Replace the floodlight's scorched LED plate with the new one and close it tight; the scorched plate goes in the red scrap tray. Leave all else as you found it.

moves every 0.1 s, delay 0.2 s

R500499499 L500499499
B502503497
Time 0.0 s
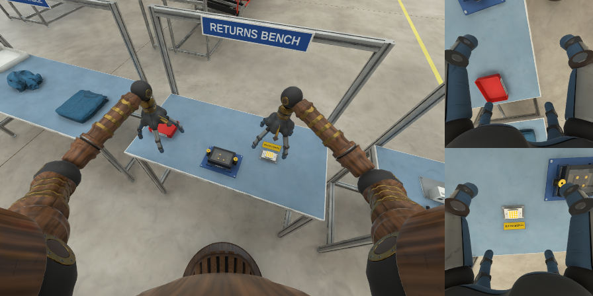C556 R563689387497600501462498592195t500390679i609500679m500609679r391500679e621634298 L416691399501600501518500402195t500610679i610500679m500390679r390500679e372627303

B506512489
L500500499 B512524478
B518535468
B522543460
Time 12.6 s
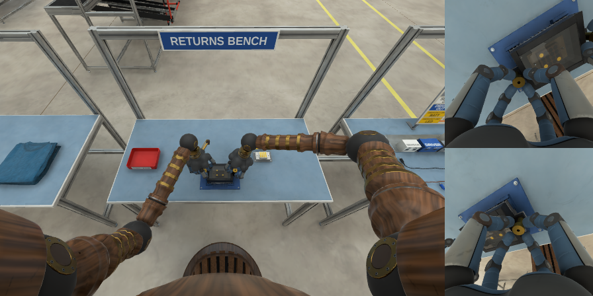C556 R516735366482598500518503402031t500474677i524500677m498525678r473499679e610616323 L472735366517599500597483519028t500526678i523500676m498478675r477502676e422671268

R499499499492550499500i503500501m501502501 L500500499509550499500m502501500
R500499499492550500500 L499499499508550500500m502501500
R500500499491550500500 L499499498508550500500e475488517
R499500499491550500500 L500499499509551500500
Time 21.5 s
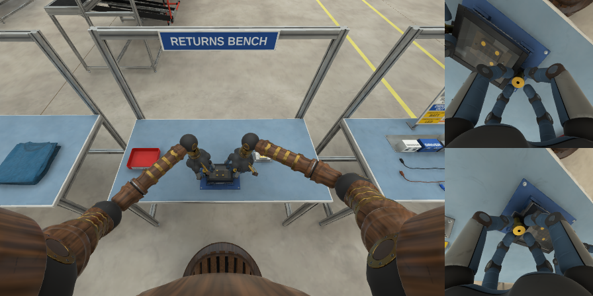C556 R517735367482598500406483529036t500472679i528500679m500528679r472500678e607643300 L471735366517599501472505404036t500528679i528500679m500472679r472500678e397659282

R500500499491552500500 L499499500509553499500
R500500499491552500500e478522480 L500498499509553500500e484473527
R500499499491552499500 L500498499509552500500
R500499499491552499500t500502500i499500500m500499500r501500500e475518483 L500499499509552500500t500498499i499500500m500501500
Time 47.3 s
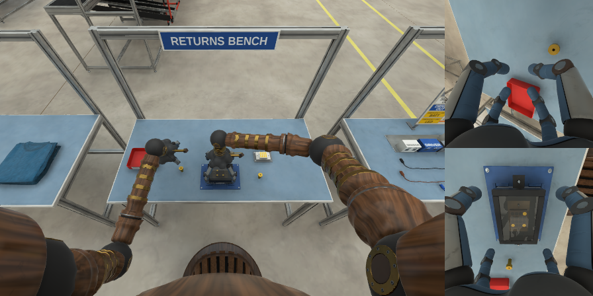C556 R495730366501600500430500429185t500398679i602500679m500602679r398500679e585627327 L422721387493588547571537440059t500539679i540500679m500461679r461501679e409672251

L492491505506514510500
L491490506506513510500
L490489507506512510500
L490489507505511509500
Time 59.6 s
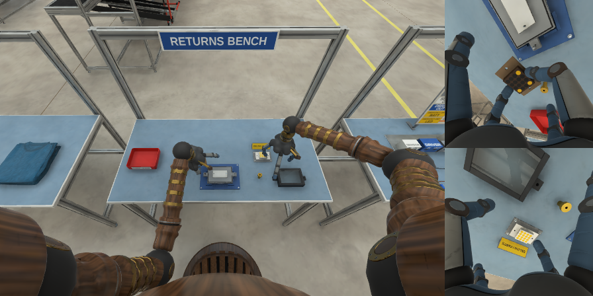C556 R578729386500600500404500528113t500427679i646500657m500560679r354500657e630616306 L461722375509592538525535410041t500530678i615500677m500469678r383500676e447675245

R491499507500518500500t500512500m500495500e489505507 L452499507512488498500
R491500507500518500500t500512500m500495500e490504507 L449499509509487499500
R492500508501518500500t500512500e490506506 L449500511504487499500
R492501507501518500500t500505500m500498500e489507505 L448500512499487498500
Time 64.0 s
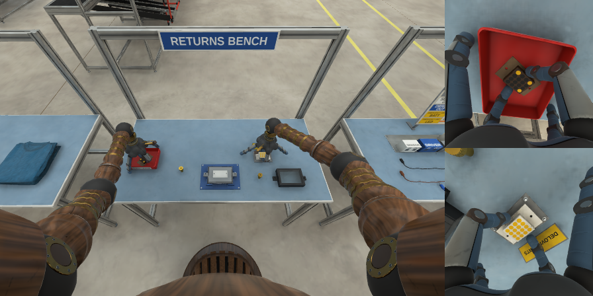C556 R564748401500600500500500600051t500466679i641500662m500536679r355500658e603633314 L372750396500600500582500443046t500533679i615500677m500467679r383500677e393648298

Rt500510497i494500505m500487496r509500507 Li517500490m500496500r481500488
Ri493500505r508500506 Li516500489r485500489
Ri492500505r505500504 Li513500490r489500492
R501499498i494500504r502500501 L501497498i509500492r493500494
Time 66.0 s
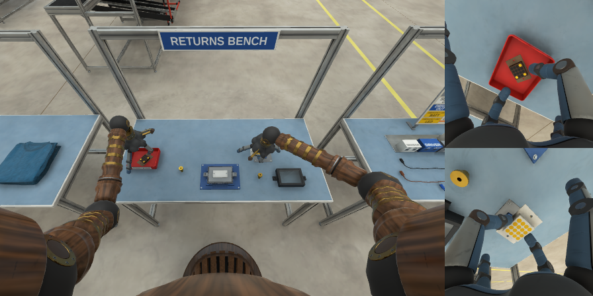C556 R551728394498594535500465594041t500469678i618500676m500530678r378500674e621637295 L379726396498599515596506474061t500541679i646500658m500460679r354500657e396659281

R469495481515499506500e494522469 L515489497508485497500
R462496478510498506500 L514490497507485497500
R458498477503498505500 L514491497507485497500
R459500479494499503500 L514492498508485497500
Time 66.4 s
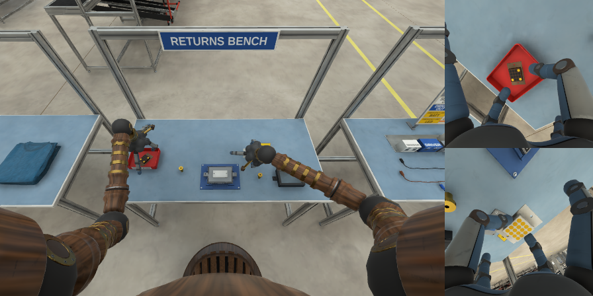C556 R538725389491581557503443582041t500469678i615500677m500530678r380500676e621647280 L385721395497596526600504499061t500541679i646500657m500460679r354500657e404665274

R463501482487499501500e479502525 L514493498508485496500
R470502486483499499500 L514494497508485495500
R475502489482499497500 L515494497509485495500
R476502489482499496500 L515494497509486494500
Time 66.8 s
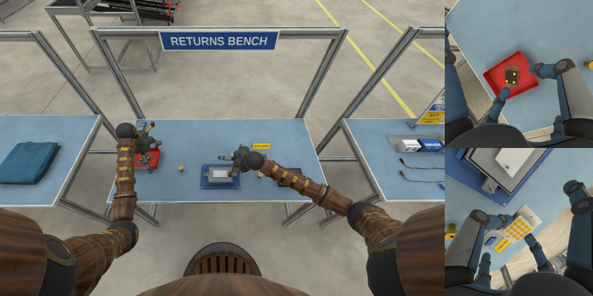C556 R520725380486584552504448585041t500469678i615500677m500530678r380500676e613652281 L391717395495593536597497523061t500541679i646500657m500460679r354500657e413669268

R477503488483499496500 L516495497508486494500
R477504488483500495500 L516496497508486494500
R475506488483500494500e464491535 L516496497509487494500
R471508487484500494500e461490534 L516497496509487493500
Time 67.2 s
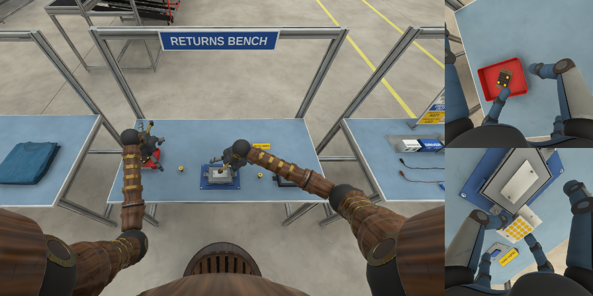C556 R509727374490596527501473596041t500469678i615500677m500530678r380500676e601650295 L398715394493588547589484543061t500541679i646500657m500460679r354500657e421673260

R473511487487500495500 L518498497509487492500
R480514489492500497500 L520498497509487492500
R489513493 L522498496508488492500
R497507496 L523498496508489493500
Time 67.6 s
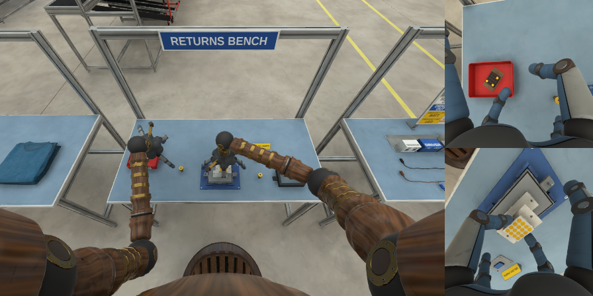C556 R498731368499600503500497600041t500469678i615500677m500530678r380500676e585647308 L405713394492582556575468558061t500541679i646500657m500460679r354500657e430675253

R501501498 L519498497506491495500
L511498498503496498500
hold
hold
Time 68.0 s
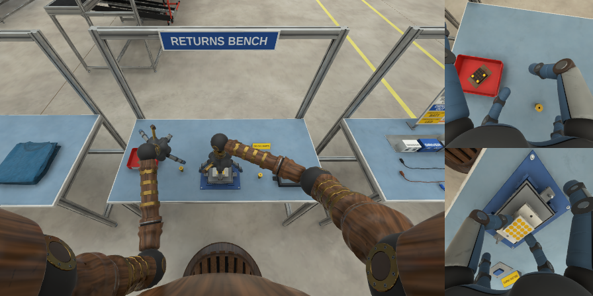C556 R495735366500600500500500600041t500469678i615500677m500530678r380500676e581648309 L414713393490577564560453565061t500541679i646500657m500460679r354500657e438676246

hold
hold
R500502499
R500506499
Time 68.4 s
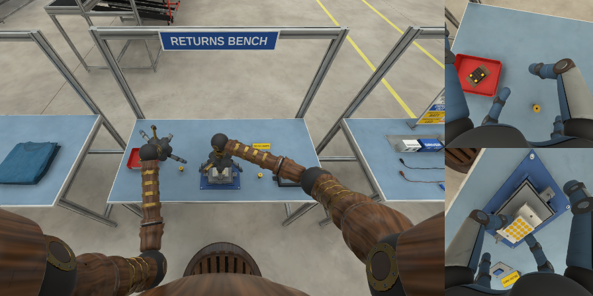C556 R495735366500600500500500600041t500469678i615500677m500530678r380500676e581648309 L415713393490576564560453565061t500541679i646500657m500460679r354500657e438676246

R500506500
R500505500
R500504500
R500503499
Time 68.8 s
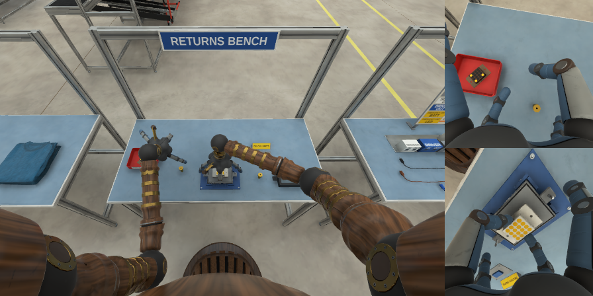C556 R494737366500600501500499600041t500469678i615500677m500530678r380500676e580649309 L414713393491576564560453565061t500541679i646500657m500460679r354500657e438676246

R500502499
R500503498
R501503499
R501503499
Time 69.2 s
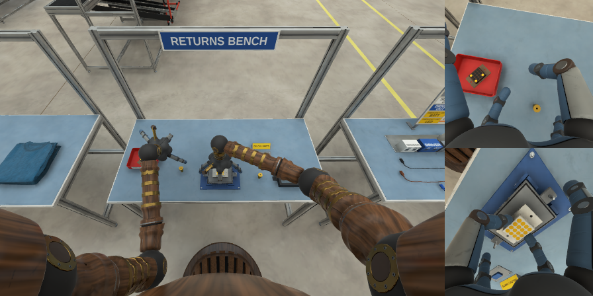C556 R494739367500600501500499600041t500469678i615500677m500530678r380500676e579649308 L415713393491576564560453565061t500541679i646500657m500460679r354500657e438676246

R500502499
hold
hold
hold
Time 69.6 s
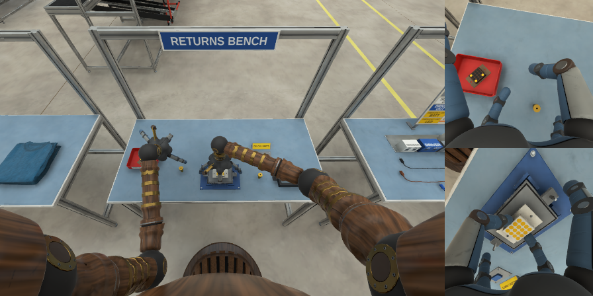C556 R494741367500600501500499600041t500469678i615500677m500530678r380500676e579649308 L415713393491576564560453565061t500541679i646500657m500460679r354500657e438676246

R501500499t500503499m500495498
R501501499t500501500m500499500
R500501498t500499500m500501500
R500498498t500499500m500502500
R501485499t500498500m500502500e503494506
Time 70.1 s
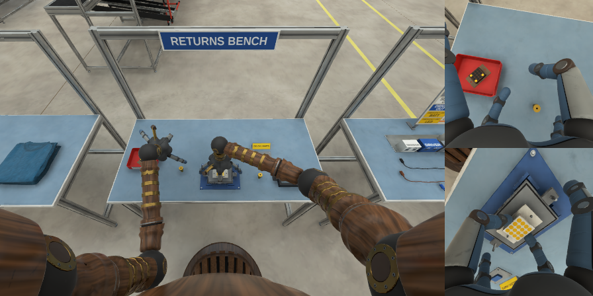C556 R494742367500600501500499600043t500468678i615500677m500531678r380500676e579649308 L415713393491576564560453565061t500541679i646500657m500460679r354500657e438676246

R504473499500499500500t500501500i502500499m500499500r498500499e510492507
R516469499504497501500t500495500i512500494m500505500r489500494e525496497
R529471497508495503500t500489500i517500491m500512500r484500490e540498485
R536477496512494504500t500483500i521500487m500517500r485500490e552491485
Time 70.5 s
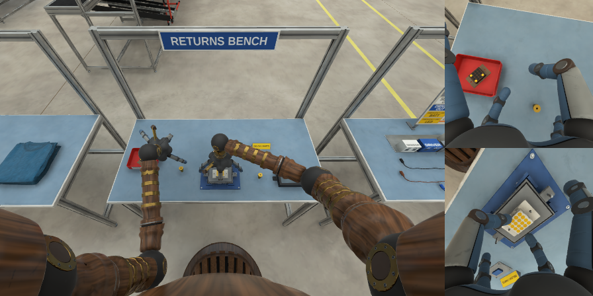C556 R496734366500600502498498600045t500467678i616500676m500532678r379500675e582648309 L415713393491576564560453565061t500541679i646500657m500460679r354500657e439676246

R539486496514493504500t500481500m500520501r488500491e555487484
R538492496515493502500t500482500i510500493m500520501r489500491e549491477
R534494496516494501500t500482500i506500496m500519500r491500493e542494472
R532496496516494500500t500482500i505500497m500519500e537493472
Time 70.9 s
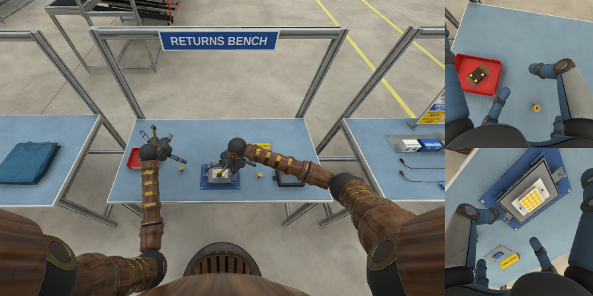C556 R511725366493597521489478597084t500447679i637500664m500551679r362500664e603645302 L414712393491576564560453565061t500541679i646500657m500460679r354500657e438676246

R532497496515494499500t500482500i505500496m500519500e534493471
R534498496515494497500t500483500m500519500e530497466
R537498496515494495500t500483500m500518500
R541499496513493492500t500483500m500518500
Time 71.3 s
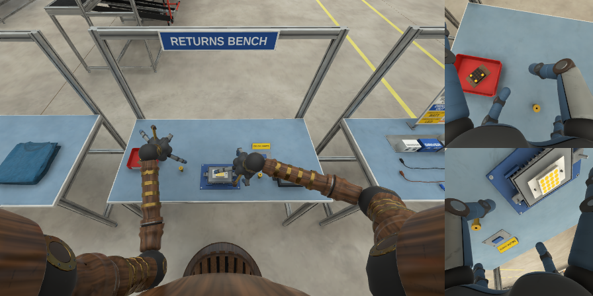C556 R526723366490589544480455587130t500424679i644500659m500574679r354500658e621642288 L414713393491576564560453565061t500541679i646500657m500460679r354500657e438676246

R545501497509492489500t500483500m500518500
R547500497503491488500t500487500m500514500
R548498498498492487500t500491500e526464510
R545498499493493488500t500496500e522459520
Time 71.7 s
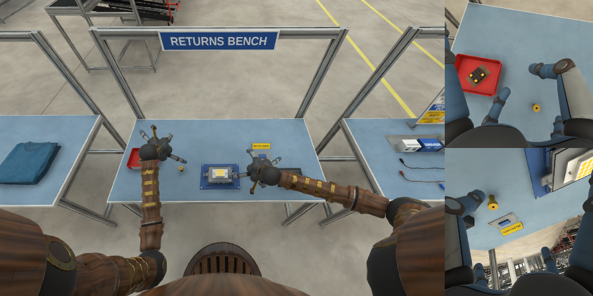C556 R545723365496582557463445575175t500402679i646500658m500597679r354500658e634636277 L414712394491576564560453565061t500541679i646500657m500460679r354500657e438676247

R540498499488493490500t500501500
R536499499485493493500t500501500
R533502500483494495500t500501500
R531504500483494496500
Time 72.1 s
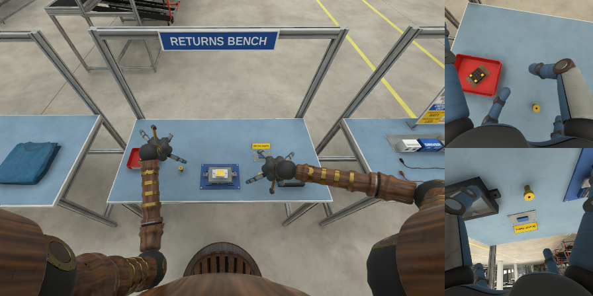C556 R565723364503588547446462575185t500398679i646500658m500603679r354500658e644619283 L414713393490576564560453565061t500541679i646500657m500460679r354500657e437676246

R530505500483494497500r500500499
R532508500482494499500
R534510501483494501500r499500499e496477520
R536512501485494502500e497490510
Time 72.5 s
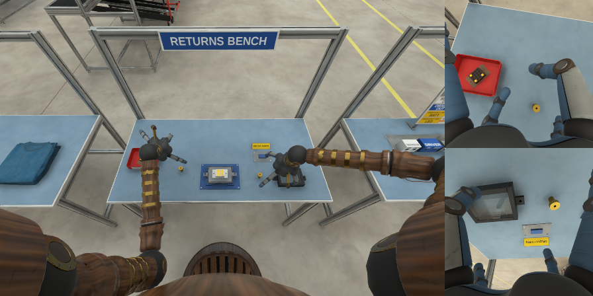C556 R580726363504597524437484576185t500398679i646500658m500603679r355500659e647602294 L414713393490576564560453565061t500541679i646500657m500460679r354500657e438676246

R536514500487494502500e499507497
R529514498491496501500e499516493
R519514497495497501500e497513497
R509509498
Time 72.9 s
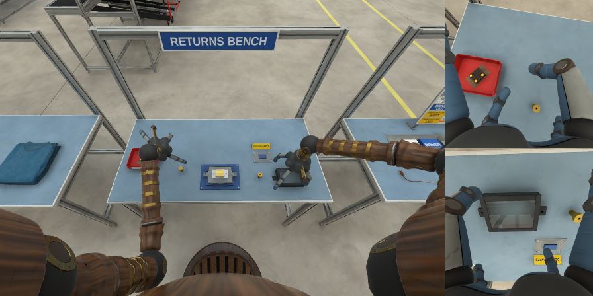C556 R596733363500600503430498572185t500398679i646500657m500603679r354500657e647597297 L414713393490576564560453565061t500541679i646500657m500460679r354500657e438676246

hold
hold
hold
hold
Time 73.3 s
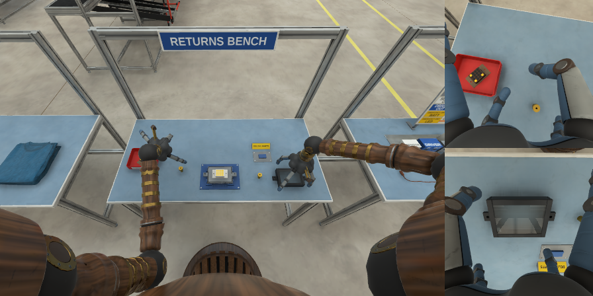C556 R600736362499600500429500570185t500398679i646500657m500603679r354500657e647600295 L414713393490576564560453565061t500541679i646500657m500460679r354500657e437676246

hold
hold
R498499500
hold
hold
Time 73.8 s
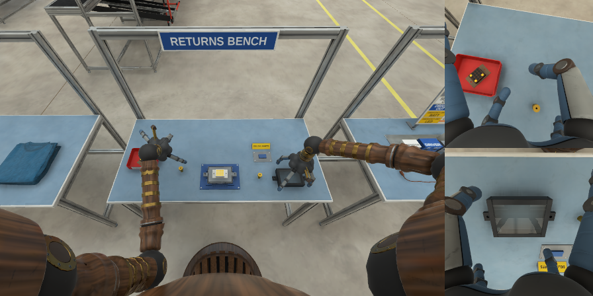C556 R600736362500600500429500570185t500398679i646500657m500603679r354500657e647600295 L414713393490576564560453565061t500541679i646500657m500460679r354500657e437676246

hold
Ri499500501r502500501
Rt500498500i491500507m500502500r509500507
Rt500495500i479500515m500504500r521500515
Rt500494500i470500518m500506500r530500518
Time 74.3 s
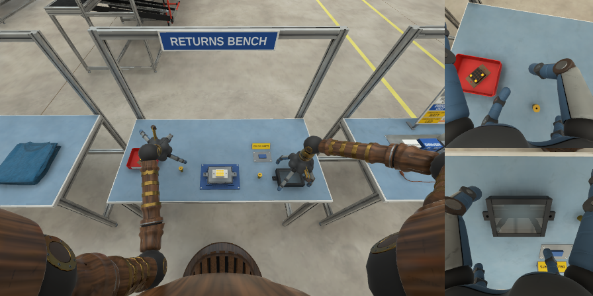C556 R599736362500600500429500570185t500398679i645500658m500603679r356500659e647600296 L414713393490576564560453565061t500541679i646500657m500460679r354500657e438676246

Rt500495500i473500515m500505500r527500515
Ri483500508r517500508
Ri492500503
hold
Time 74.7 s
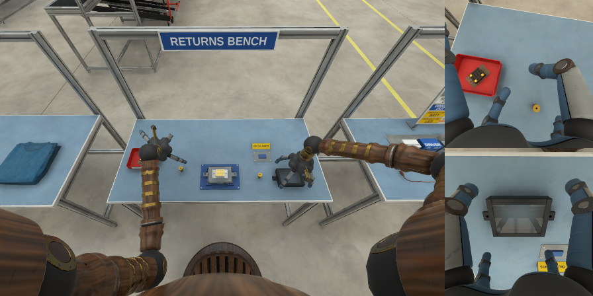C556 R599736362500600500429500570195t500391679i615500677m500610679r385500677e646600296 L414713393490576564560453565061t500541679i646500657m500460679r354500657e438676246

hold
R499509499t500505500i495500500m500495500r506500500
R499519499i495500500
R498521499i495500500
R498517500t500503500i495500500m500496500r504500500e492518499
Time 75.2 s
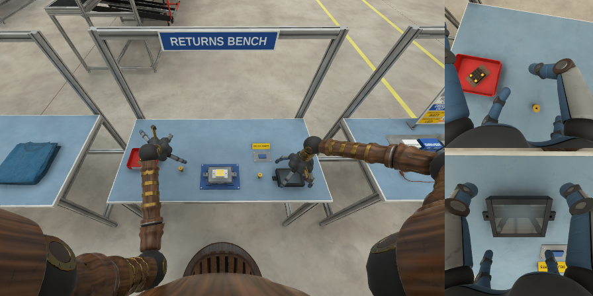C556 R599738363500600500429500570195t500391679i608500679m500609679r391500679e646602296 L414713393490576564560453565061t500541679i646500657m500460679r354500657e438676246

R498513499t500503500i495500500m500496500r505500500e493516498
R500509498t500505500i494500500m500494500r507500500
R499506499t500509500i490500500m500490500r510500500
R499503499t500510500i489500500m500489500r511500500
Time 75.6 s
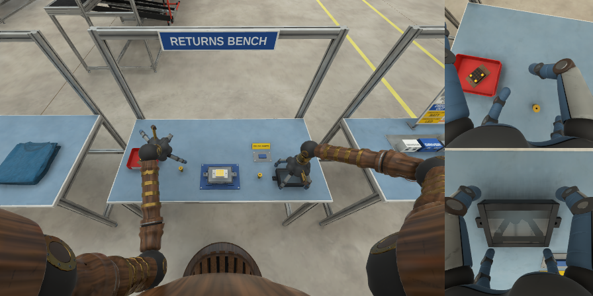C556 R599746362499600500429500570185t500397679i601500679m500602679r398500679e643609295 L414713393490576564560453565061t500541679i646500657m500460679r354500657e438676246

R499500499t500508500i489500500m500490500r511500500
Rt500506500i496500500m500497500r504500500
R499499499t500506500i501500500m500502500r498500500
Rt500497500i495500500m500496500r504500500
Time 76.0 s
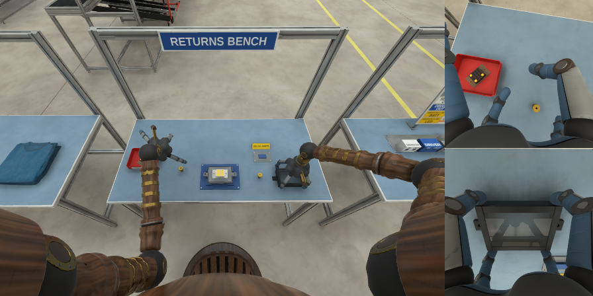C556 R599749363500600500429500570163t500408679i590500679m500591679r410500679e642610295 L414713393490576564560453565061t500541679i646500657m500460679r354500657e438676246

Rt500501501i486501501m500486501r514499501 Lt500501500m500499500
Rt500506502i479500501m500478501r523499501 Lt500510503i495500504m500490503r505500504
Rt500510502m501481501r519499501 Lt500532506i484500512m500468506r517500512
Rt500511501i482503500m504485500r514498500 Lt500549504i472500518m500446503r528500518
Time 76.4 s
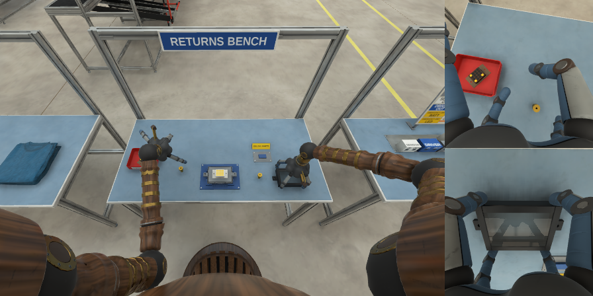C556 R599749363500600500429500570161t500408679i587499679m499589679r413501679e642610295 L414713393490576564560453565061t500541679i646500657m500459679r354500657e438676246

Rr512496500 Lt500556497i470500517m500443497r530500517
Ri484505500m506486501r513495500 Li478500511m500460494r521500511
Rr514493500 Lt500520495
Ri484506500m507486501
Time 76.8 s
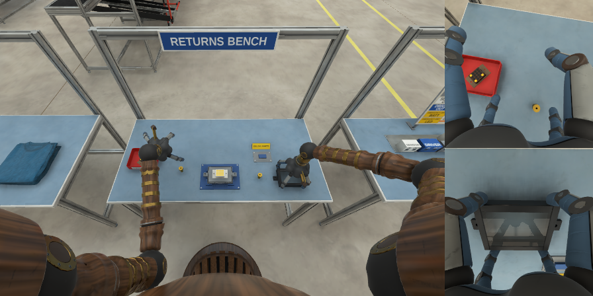C556 R599749363500600500429500570155t500410680i584497679m497585679r417503680e642610295 L414713393490576564560453565161t500591684i621500674m500410684r379500674e438676246

hold
Ri484507500m508486500r514492500 Lt500500499r501500500
R499494499 Lt500490500i495500500m500505500r506500500
R499485499m509486500r514490500 Lt500487500i489500500m500510500r511500500
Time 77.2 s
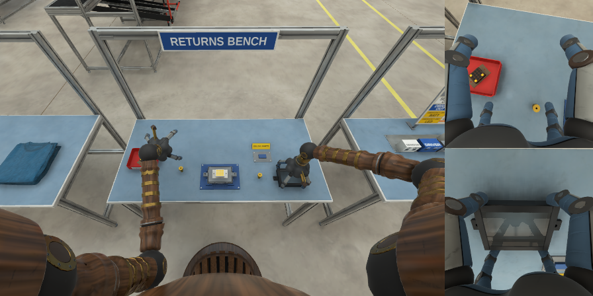C556 R599749363500600500429500570155t500410680i584497679m497585680r417503680e642610295 L414713393490576564560453565195t500610679i610500679m500390679r389500679e438676246

R497472499502500499500 Lt500489500i489500500m500511500r511500500
R491460499505500498500 Lt500493499i490500499m500511499r511500499
R482455498509500498500i484508500m510486500r514489500e514477494 Lt500495500i490500500m500511500r511500500
R472458498513500498500 Lt500496500i489500500m500511500r511500500
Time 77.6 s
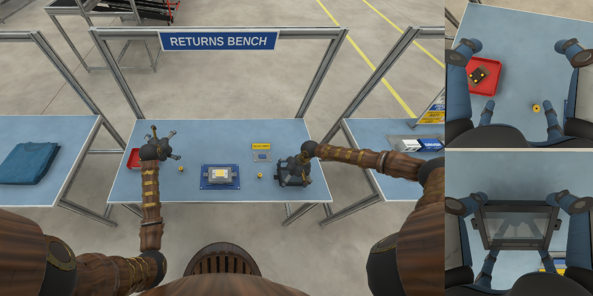C556 R599742362500600501429499570155t500410680i584497679m497585680r417502680e645607293 L414713393490576564560453565178t500598679i600500680m500400679r400500679e437676246

R465465497516500498500 Lt500494500i489500500m500512500r512500500
R461474498517500498500i483509500m511487500r513488500 Lt500493500i489500500m500511500r511500500
R460481499518500499500 Lt500492500i489500500m500511500r511500500
R459485499519499501500 Lt500492500i489500500m500512500r512500500
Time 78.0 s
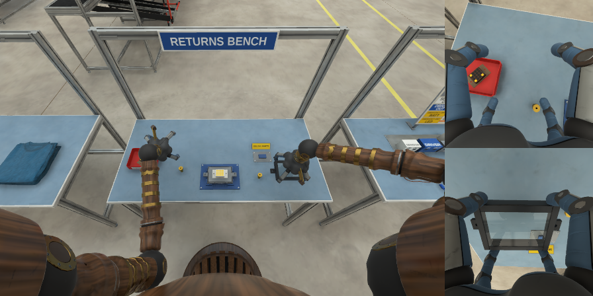C556 R588724363504598520429488569156t500410680i584497679m497585680r417502680e651601288 L414713393490576564560453565158t500591679i587500679m500414679r414500679e438676246

R456488498519499503500 Lt500492500i489500500m500512500r512500500
R452490498517499504500i483510500m512487500 Lt500491500i488500500m500512500r512500500
R448492499514498505500e482536493 Lt500491500i488500500m500512500r512500500
R446496500508498506500 Lt500491500i488500500m500512500r512500500
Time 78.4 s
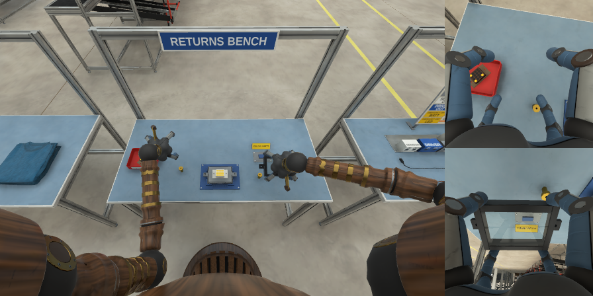C556 R570717364503588547429469563156t500409680i584497679m497585680r417502680e649614279 L414713393490576564560453565133t500581679i574500679m500428679r428500679e438676246

R446499501501498506500 Lt500490500i488500500m500512500r512500500
R446501502494498505500i483511500m513487500 Lt500488500i488500500m500512500r512500500
R448504502489498504500 Lt500488500i487500500m500513500r512500500
R451506502485499502500e465506543 Lt500488500i487500500m500513500r512500500
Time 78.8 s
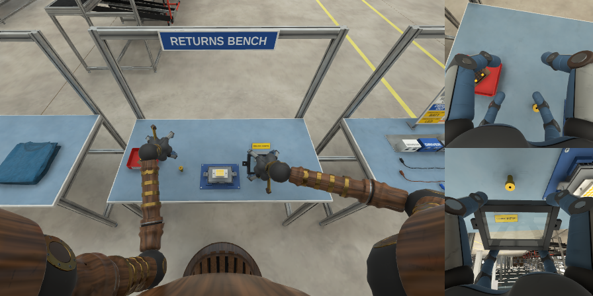C556 R546714365494582557430456557156t500409680i584497679m497585680r417502680e640627281 L414712394490576564560453565108t500569679i560500679m500442679r442500679e437676247

R456507502483499500500e461502546 Lt500488500i488500500m500511500r511500500
R458508501482499498500e458501545 Lt500488500i494500500m500506500r506500500
R459509502482499497500e453502542 Lt500488500i495500500m500503500r504500500
R459510502482500496500i483512500m513486500e448502540 Lt500499500i496500499m500503499r503500499
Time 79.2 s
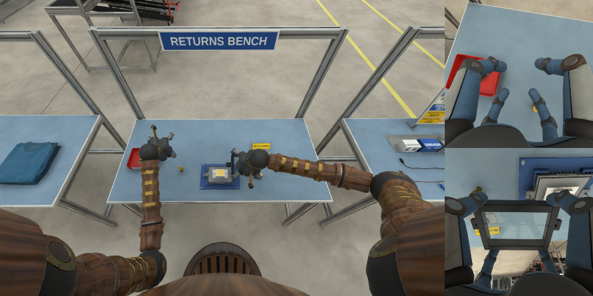C556 R525718366491592538431467564156t500409680i584497679m497585680r417502680e624631298 L414713393490576564560453565077t500554679i544500679m500457679r456500679e438676246

R457511502484500496500e444502537 Lt500497499i492500498m500508498r508500498
R456513501487500496500e442502531 Lt500496500i499500500m500501500r501500500
R461515501490500496500e447502523 Lt500496499i498500499m500502499r502500499
R473517500495500498500 Lt500500501i503500501m500496501r497500501
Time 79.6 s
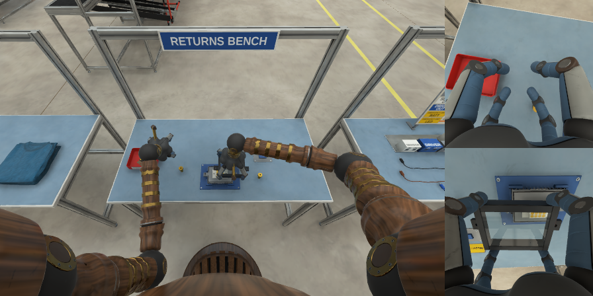C556 R507724366496599510429490570156t500409680i584497679m497585680r417502680e602632316 L414713393490576564560453565064t500546679i538500679m500462678r462500678e438676246

R486514500499500500500 Lt500501500i502500500m500498500
R497506499i483513500 Lt500497499i498500499m500503499r502500499
Lt500499500i501500500m500499500r499500500
R502499499 Li499500500m500501500r501500500
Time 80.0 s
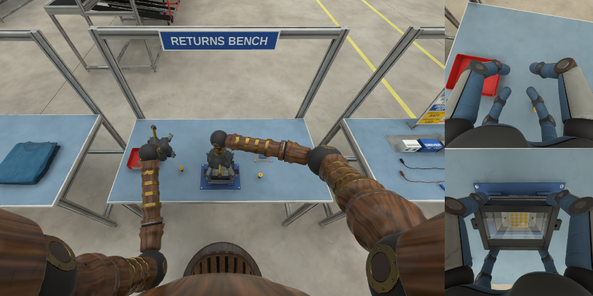C556 R495731366501600500429501571156t500409680i584497679m497585680r417502680e585634322 L415713393491576564560453565062t500543679i538500679m500461678r462500679e439676245

Lt500497500i496500499m500504499r504500499
Lt500493498i491500497m500509497r509500497
Lt500499500i503500501m500497501r497500501
L499500500
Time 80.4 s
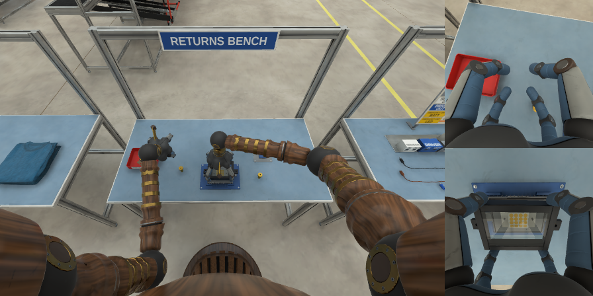C556 R494732366500600500429500571156t500409680i584497679m497585680r417502680e584634322 L414713393490576564560453565058t500541679i537500678m500463678r463500678e438676246

R501499500 Lr493500502
hold
R501498499
hold
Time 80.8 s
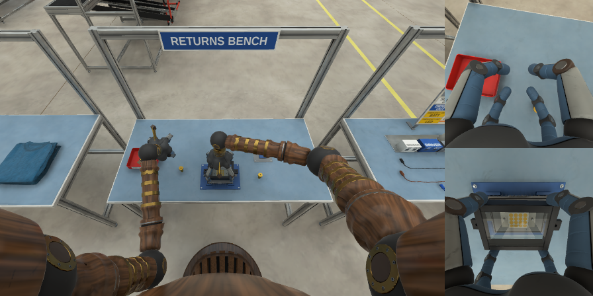C556 R494732366500600500429500571156t500409680i584497679m497585680r417502680e585634322 L414713393491576564560453565058t500540678i539500679m500461679r461500679e438676246

L501500498
R499501499500499500500 L507505493496500499500
R497504499500498500500 L514512488491500498500
R497504499 L518515486486500498500
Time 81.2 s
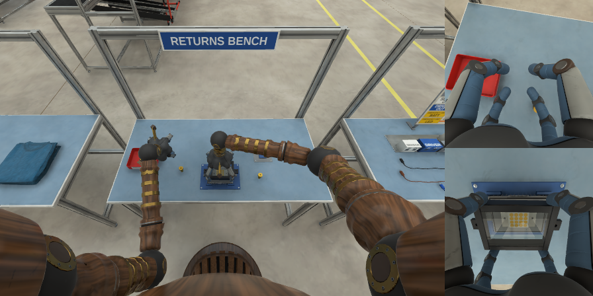C556 R494732366500600500429500571156t500409680i584497679m497585680r417502680e585634322 L414713393491576564560453565059t500540679i540500679m500461679r460500679e438676246

R499503499 L518515486484500498500
R500502499 L516514487483500497500
R500502499 L516514487482500497500
R500503499 L514514488482500497500
